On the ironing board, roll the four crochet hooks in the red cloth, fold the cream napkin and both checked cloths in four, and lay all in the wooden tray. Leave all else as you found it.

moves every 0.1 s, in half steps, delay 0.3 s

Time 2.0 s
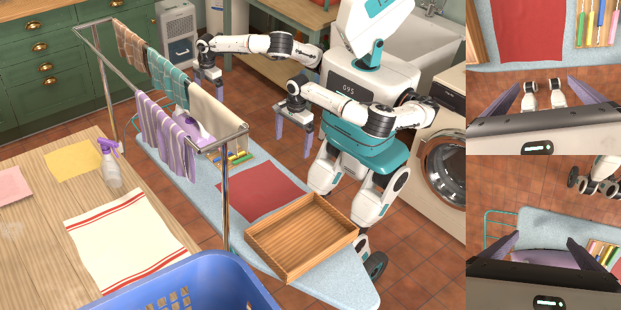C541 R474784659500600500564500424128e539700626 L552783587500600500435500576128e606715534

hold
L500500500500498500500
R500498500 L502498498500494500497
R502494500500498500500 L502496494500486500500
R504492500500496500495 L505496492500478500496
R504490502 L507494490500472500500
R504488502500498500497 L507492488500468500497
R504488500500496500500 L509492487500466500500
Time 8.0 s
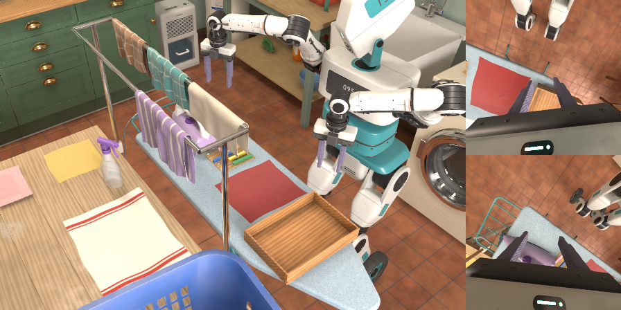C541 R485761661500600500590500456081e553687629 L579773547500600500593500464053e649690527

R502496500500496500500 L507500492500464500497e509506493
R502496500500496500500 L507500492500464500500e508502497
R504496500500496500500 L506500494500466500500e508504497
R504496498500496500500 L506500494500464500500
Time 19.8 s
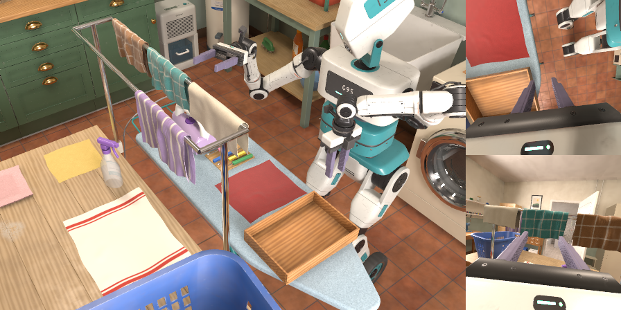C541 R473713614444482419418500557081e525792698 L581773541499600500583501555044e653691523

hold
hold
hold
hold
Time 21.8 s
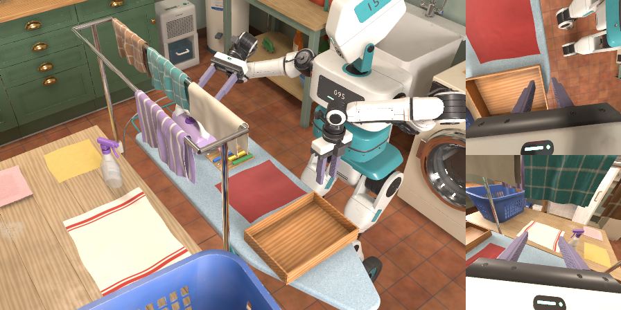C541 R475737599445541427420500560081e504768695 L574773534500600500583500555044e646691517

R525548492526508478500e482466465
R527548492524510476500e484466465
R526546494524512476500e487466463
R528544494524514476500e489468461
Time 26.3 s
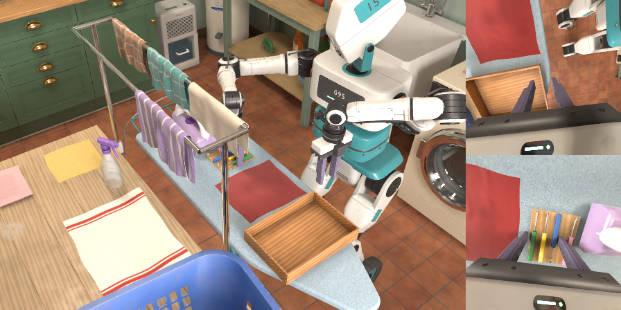C541 R497803593500600500442500581081e495748667 L574773534500600500583500555044e646691517

hold
R500500500500500500496
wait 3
R500500500500500500497
hold
R500500500500500500496
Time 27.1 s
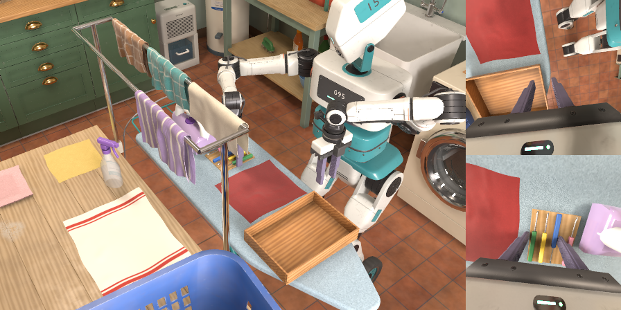C541 R497803593500600500442500581077e495748667 L574773534500600500583500555044e646691517

hold
R500500500500500500496
hold
R500500500500500500496
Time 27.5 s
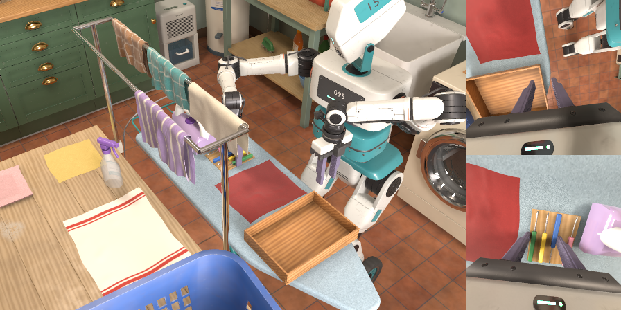C541 R497803593500600500442500581070e495748667 L574773534500600500583500555044e646691517

hold
R500500500500500500496
hold
R500500500500500500496
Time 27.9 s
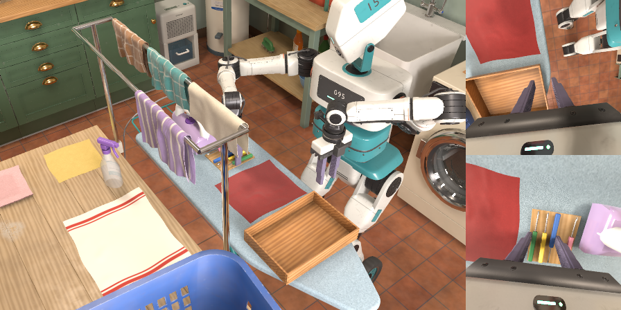C541 R497803593500600500442500581062e495748667 L574773534500600500583500555044e646691517

hold
R500500500500500500496
hold
R500500500500500500496
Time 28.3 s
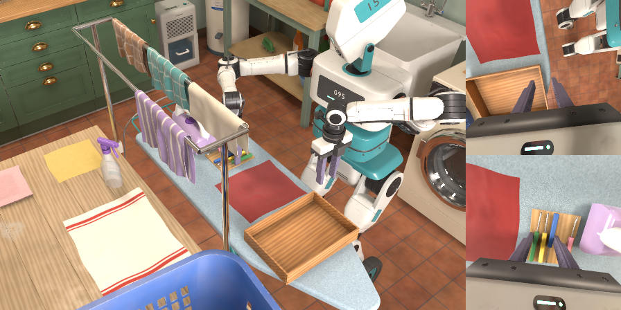C541 R497803593500600500442500581054e495748667 L574773534500600500583500555044e646691517

hold
R500500500500500500496
hold
R500500500500500500496
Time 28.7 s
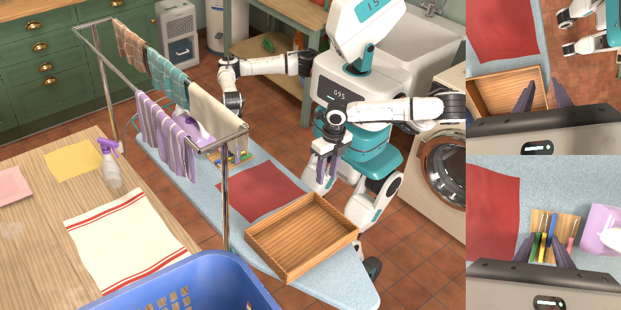C541 R497803593500600500442500581046e495748667 L574773534500600500583500555044e646691517

hold
R500500500500500500496
hold
R500500500500500500496
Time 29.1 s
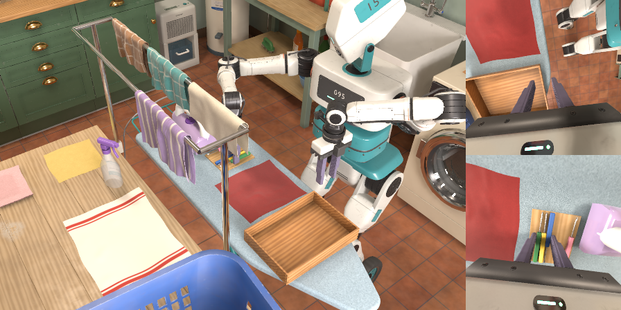C541 R497803593500600500442500581038e495748667 L574773534500600500583500555044e646691517

hold
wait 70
R500492500500502500500
R500484498500504500500
R502470496500506500500
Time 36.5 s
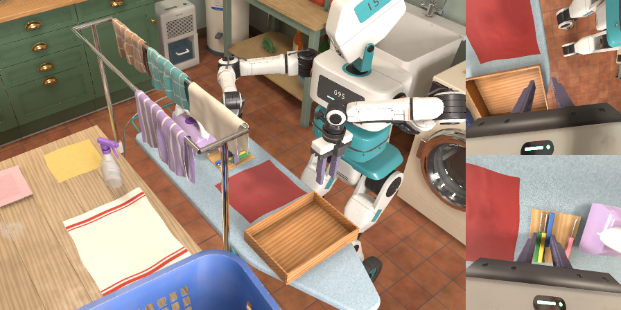C541 R497803593500600500442500581035e495748667 L574773534500600500583500555044e646691517

R504462494500510500500
R507468490500518500500
R511480487500524498500
R513486483500528500500e499478484
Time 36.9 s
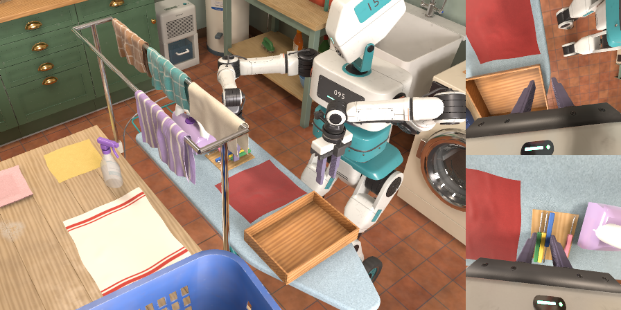C541 R498798593500600500445500584035e495747667 L574773534500600500583500555044e646691517

R518488479500532500500e499472482
R520488475500532500500e502480476
R520490473500532500500e502488472 Le498496500
R522494469500532500500
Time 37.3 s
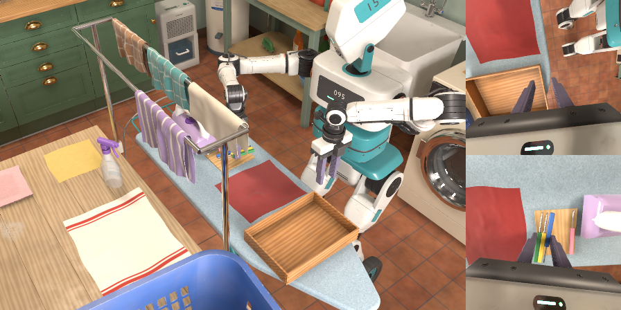C541 R500794590500600500462500593035e495743663 L574773534500600500583500555044e646691517

R524494468500530500500
R524494470500530500500
R524494470500532500500
R524496470500532500500
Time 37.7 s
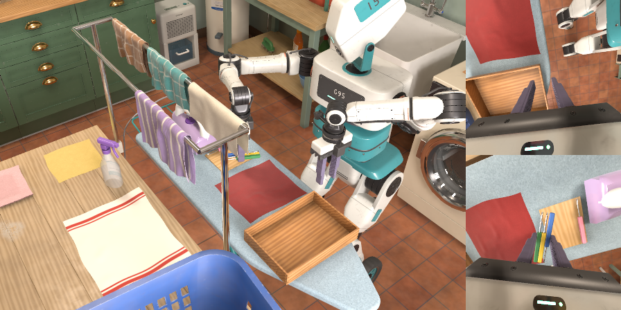C541 R505792583500600500487500599035e495740657 L574773534500600500583500555044e645690517

R524498472498532500500
R522498473498532500500
R520500473500532500500
R522502473500530500500
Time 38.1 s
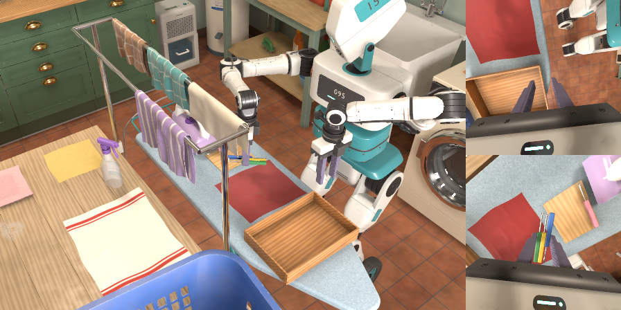C541 R510791577500600501508499600035e497739649 L574773534500600500583500555044e645690517

R522502473500530500500
R520502475500532500500
R520504475500532500500
R522506473498532500500
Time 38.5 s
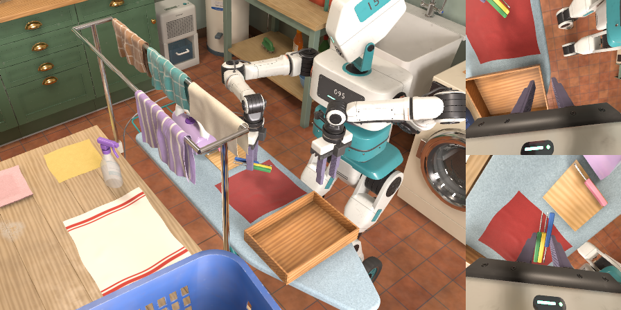C541 R516791571500600500535500594035e499739643 L574773534500600500583500555044e645690517

R520508475498532500500
R518510477500530500500
R518510477500530500500
R518512477500532500500
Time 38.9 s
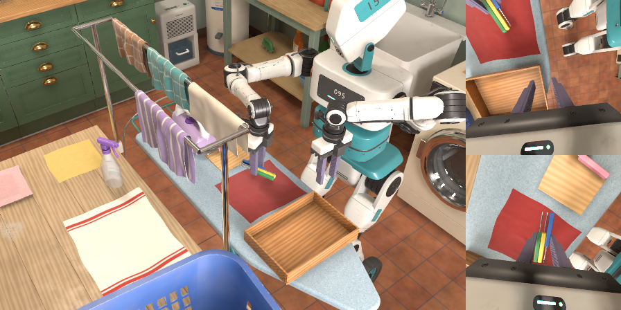C541 R520792565500600500557500582035e501739637 L574773534500600500583500555044e645690517

R517514481500530500500
R515520485500524500500
R511524487500516500500
R507522490500510500500
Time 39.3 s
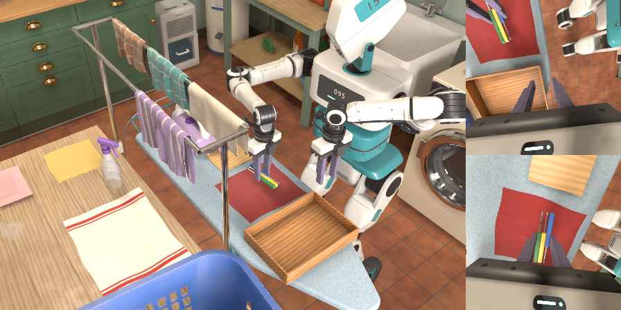C541 R524795560500600500575500566035e503740632 L574773534500600500583500555044e645690517

R504516496
R502508498
hold
R500500500
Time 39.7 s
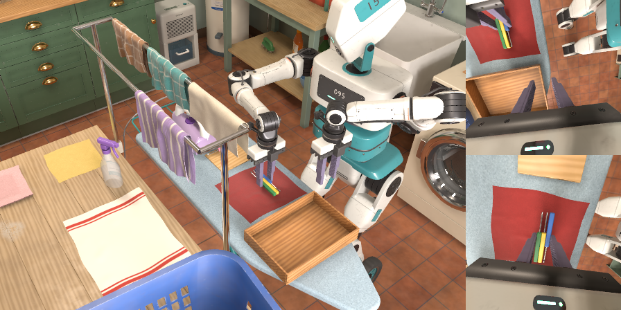C541 R526800557500600500582500557035e505742629 L574773534500600500583500555044e645690517

hold
hold
hold
R500500500
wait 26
R500502500
R500504500
R500508500
R500510500
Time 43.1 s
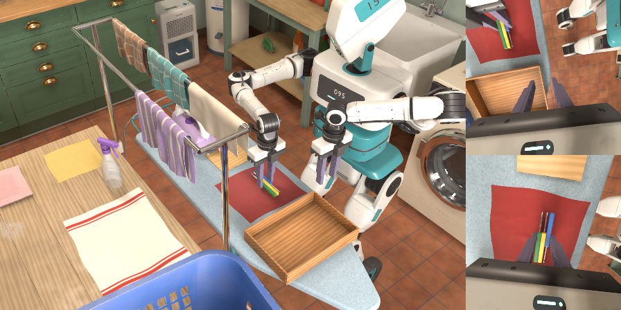C541 R526800557500600500582500557035e505742629 L574773534500600500583500555044e645690517

R500510500
R500508500
R500506502
R500504502
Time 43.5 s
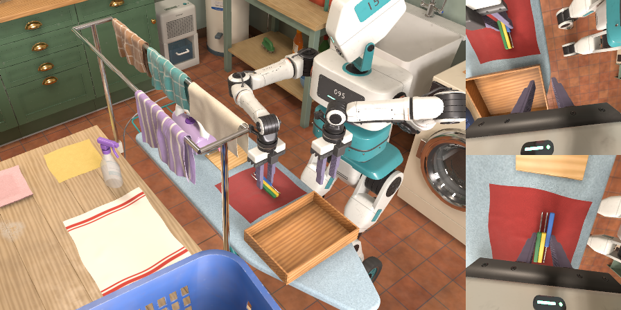C541 R526802557500600500582500557035e505743629 L574773534500600500583500555044e645690517

R500502500
hold
hold
hold
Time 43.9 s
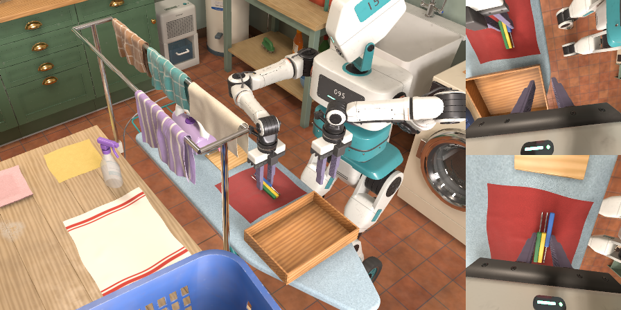C541 R526803558500600500582500557035e505744629 L574773534500600500583500555044e645690517

hold
hold
hold
R500500500500500500511
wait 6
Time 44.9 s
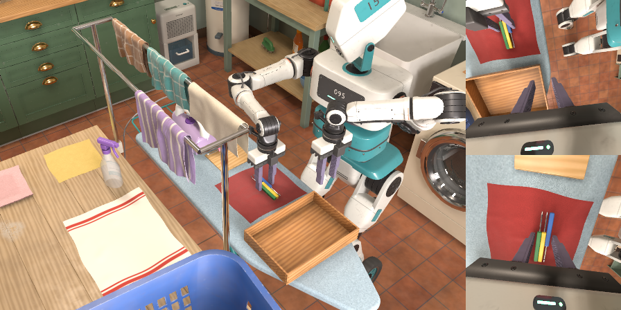C541 R526804557500600500582500557046e505744629 L574773534500600500583500555044e645690517

hold
R500492500
R500480500500498500500
R498464502498494500500
R498456506498492500500
R493464510500484500500
R489476513502476500497
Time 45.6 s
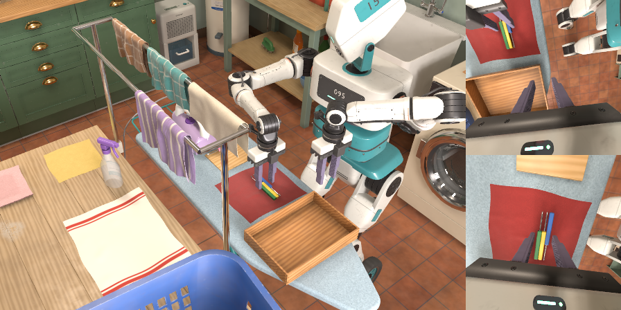C541 R526800558500600500581500558046e505743629 L574773534500600500583500555044e645690517

R486484521500472500500
R482486527500468500500
R480490535500466500500
R477492540500468500500
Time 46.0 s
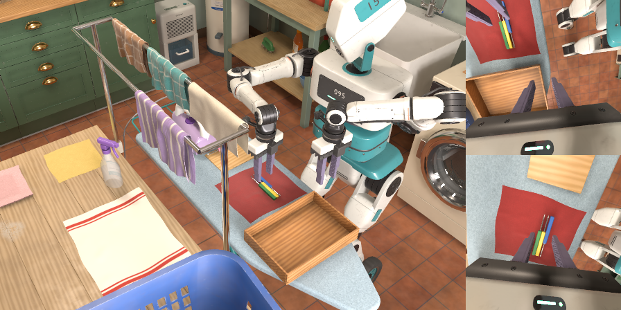C541 R525793560500600500572500569046e504739631 L574773534500600500583500555044e645690517

R473492544502468500500
R473494546502468500496
R473496546500468500500
R473496548500468500500
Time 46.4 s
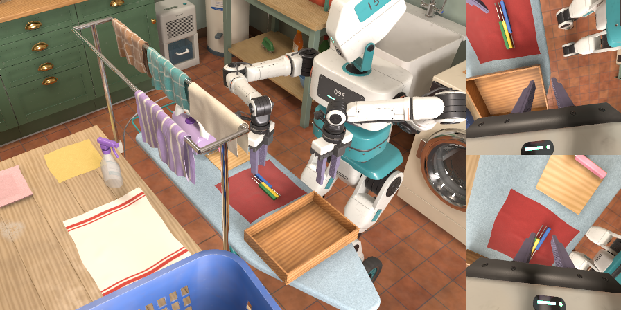C541 R520791568500600499552501585043e500739638 L574773534500600500583500555044e646690517

R473496548502466500500
R473498546502466500496
R473500542500468500500
R475500540500468500500
